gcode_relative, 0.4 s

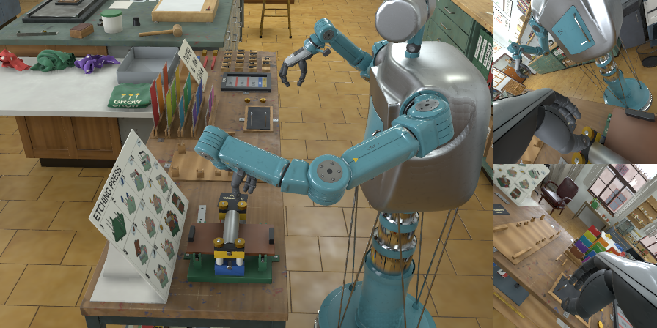R 345 -421 210, 0 0 -100, 100 0 0, 27, tips 14 26 124, 21 68 125, 4 68 125. L 507 226 164, 0 0 -100, 54 84 0, 32, tips 15 -23 125, 23 -70 125, 6 -70 125. Base. Camera 461 1332 949, 3 -85 -53, -100 -3 0

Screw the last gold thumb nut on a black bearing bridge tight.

T1 G91 G1 X0.0 Y0.0 Z0.0 A0.0 B0.0 C0.0 S27.4
T2 G91 G1 X-42.8 Y69.0 Z48.3 A-0.1 B0.0 C23.4 S59.9
T2 M100 (thumb) 0.2 12.3 0.0
T2 M100 (index) 0.0 -13.1 0.7
T2 M100 (middle) 0.0 -12.1 0.0
